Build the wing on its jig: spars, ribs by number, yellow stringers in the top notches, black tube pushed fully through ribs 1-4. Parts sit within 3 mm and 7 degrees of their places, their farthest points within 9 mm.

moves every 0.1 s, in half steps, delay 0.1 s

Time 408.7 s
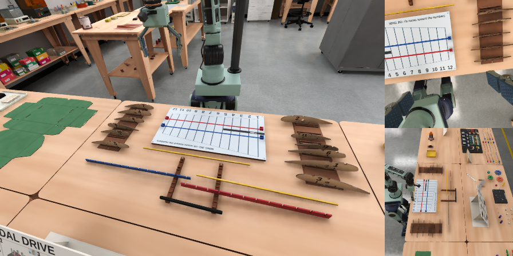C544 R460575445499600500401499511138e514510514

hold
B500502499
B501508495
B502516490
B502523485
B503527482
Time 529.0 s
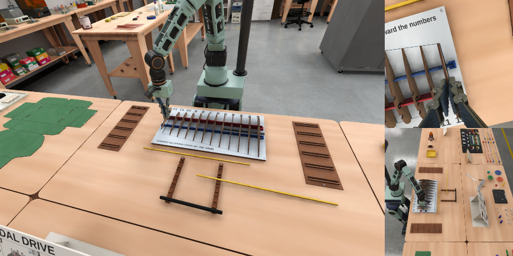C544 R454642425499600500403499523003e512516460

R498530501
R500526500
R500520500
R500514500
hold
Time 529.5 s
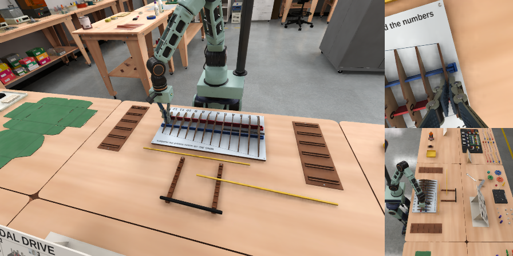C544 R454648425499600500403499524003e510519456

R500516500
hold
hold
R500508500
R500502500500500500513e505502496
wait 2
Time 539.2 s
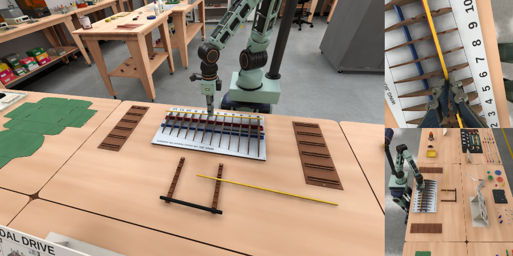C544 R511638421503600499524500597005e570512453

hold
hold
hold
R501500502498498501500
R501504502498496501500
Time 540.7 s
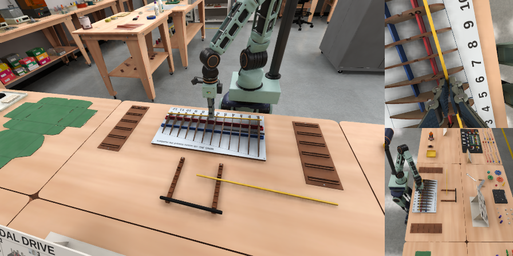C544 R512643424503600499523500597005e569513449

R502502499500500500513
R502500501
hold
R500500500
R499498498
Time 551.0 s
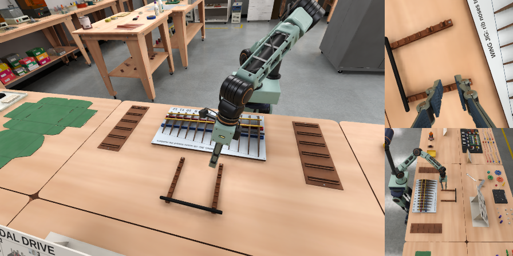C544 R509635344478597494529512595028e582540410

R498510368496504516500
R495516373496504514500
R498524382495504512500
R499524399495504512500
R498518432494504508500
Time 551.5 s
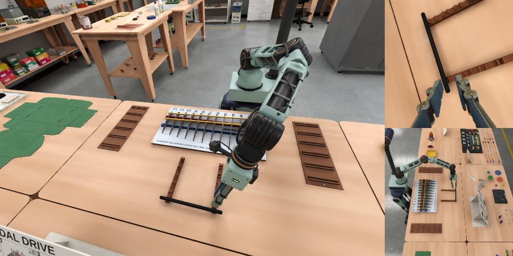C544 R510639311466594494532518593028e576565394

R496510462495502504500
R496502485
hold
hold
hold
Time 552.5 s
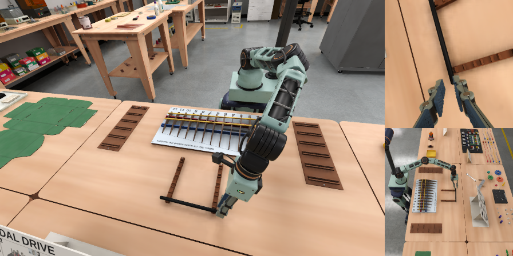C544 R512645307468594488526521594020e574569392

R501528502500500500480
R500512500
hold
hold
R498500501
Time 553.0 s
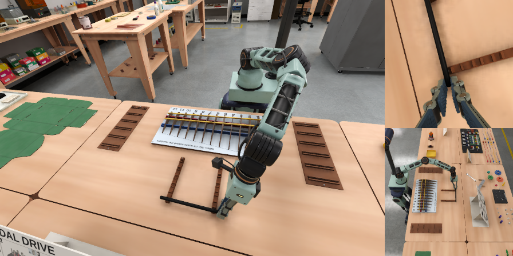C544 R513650307469594487525521595010e575571392

R500488500
R503474503
R520452513e524472512
R541444526502498499500e545460521
R570458543504498499500e566450529
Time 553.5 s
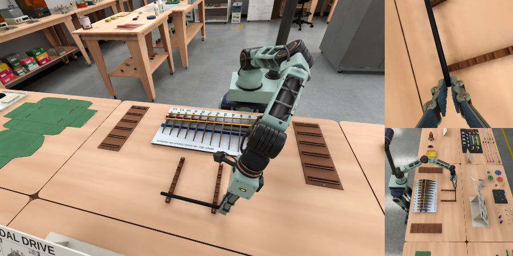C544 R515643309469594487525521595010e577567393

R593482557506500500500
R606496566508500500500
R609500569508500500500
R611502571508500500500
R611500571508500500500
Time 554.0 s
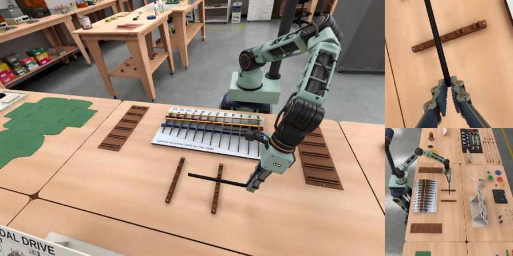C544 R541639325470595491524517596010e599553405

R613500570508500498500
R609500571508500498500
R609500569508500498500e562484564
R611502569508500500500
R611500569508500500500
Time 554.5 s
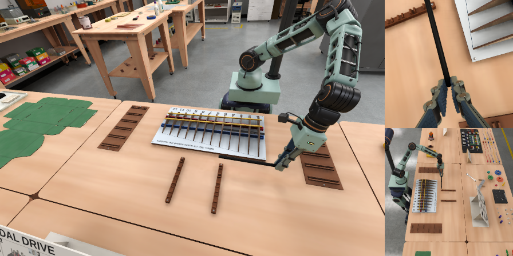C544 R571639344472596496524511596010e618545423

R609500569
R609500569506500498500
R611500569508500498500
R608502567508500498500
R609502569508500498500
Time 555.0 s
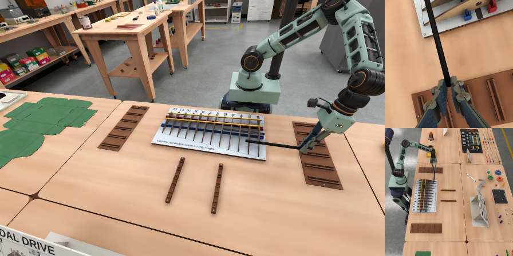C544 R601640363473596501524506597010e630542442

R609504569508500498500e530506556
R601508563506500498500
R581518550506500498500
R558526536
R530530519
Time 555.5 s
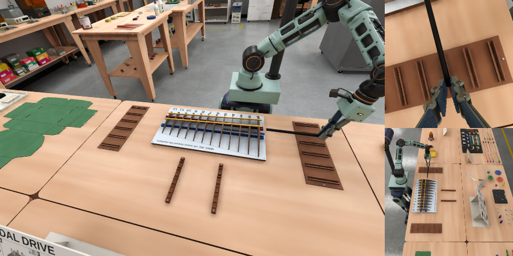C544 R626642379473596506523501597010e637543456

R510528506
R501520502
R500512500
hold
R499502498
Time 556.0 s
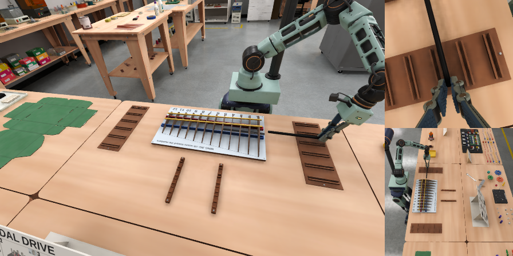C544 R629648381474596506524500597010e639545457

hold
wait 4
R501500502
hold
hold
hold
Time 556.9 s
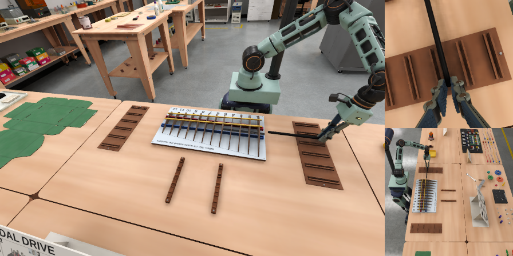C544 R629648381474596506524501597010e639545457

R498498501
R492496502
R485498504
R477498506
R475498507
R473500508
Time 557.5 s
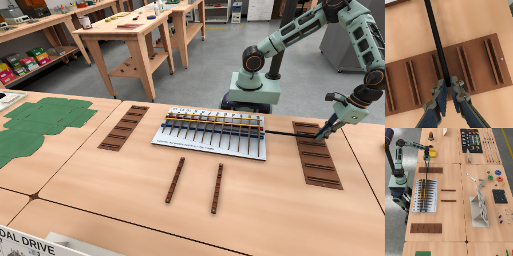C544 R625648382474596506524500597010e638544457

R473500508
R473500508
R478500504
R486500502
R492498502
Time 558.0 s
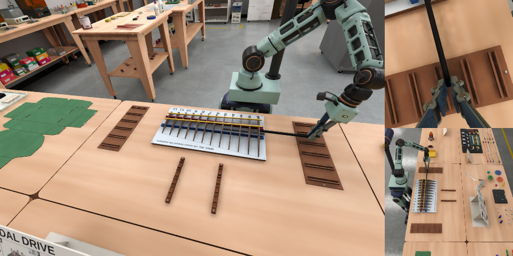C544 R619648383474596506524500597010e636541458

hold
hold
hold
R496500501
R488500503
R473500506
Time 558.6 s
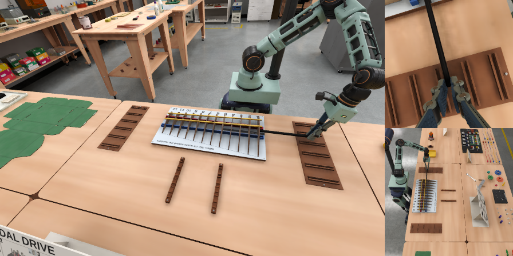C544 R618648384474596506524500597010e635541458

R457500510e492490502
R446500513e488486503
R442500516e486482502
R440498515e483482499
R438500515e481484499
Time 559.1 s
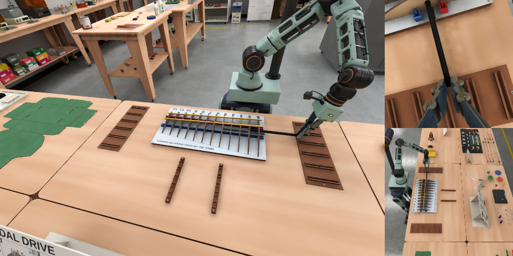C544 R607648387475597506523500597010e632537458

R440500515e481484497
R440498515e482484497
R440498515501500502500e482484495
R442500514e482486495
R446500513e484488494
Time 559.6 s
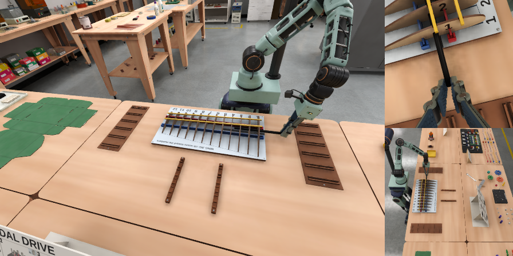C544 R591648391475597506523500597010e627532457

R453500511e486490496
R467500509e491494496
R481500505e496498499
hold
hold
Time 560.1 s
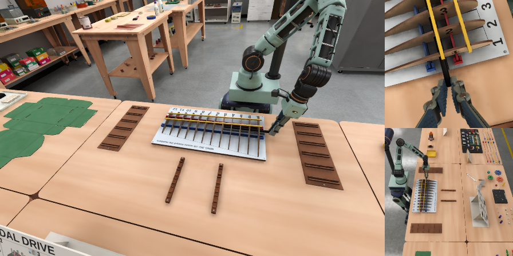C544 R580648393474597506524500597010e622529456

hold
R500498500500500500517
hold
R500500500
hold
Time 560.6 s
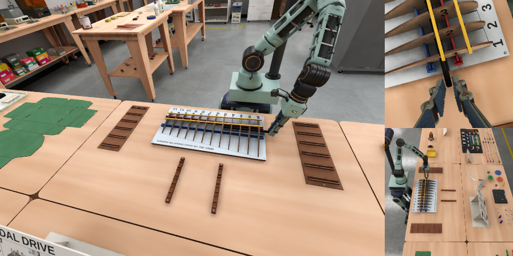C544 R579648393475597506524500597023e622529456

R502494499
R502482499
R506458498
R512428497
R513408496
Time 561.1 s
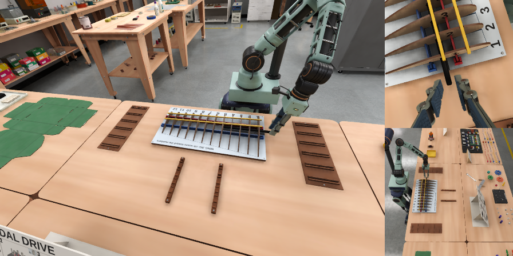C544 R580643393474596506524500597027e621527459

R513402496e479478545
R512418497e485484535
R508446500e491490521
R504472499e496496509
R502490499e501500502
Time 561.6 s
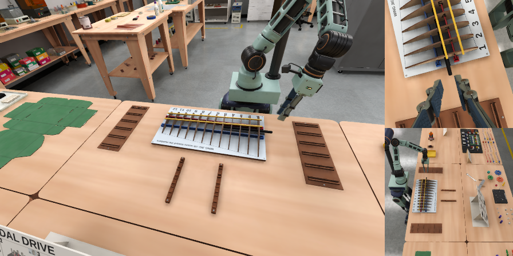C544 R583622393474597506524501597027e616522469

hold
hold
hold
hold
hold
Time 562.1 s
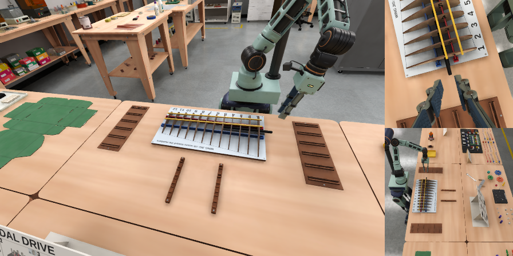C544 R583620393474596506524500597027e616522469

hold
hold
hold
hold
hold
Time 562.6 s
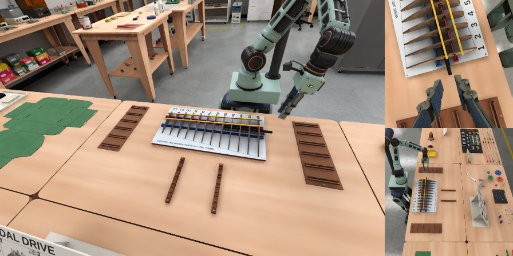C544 R583620393474596506524500597027e616522469

done
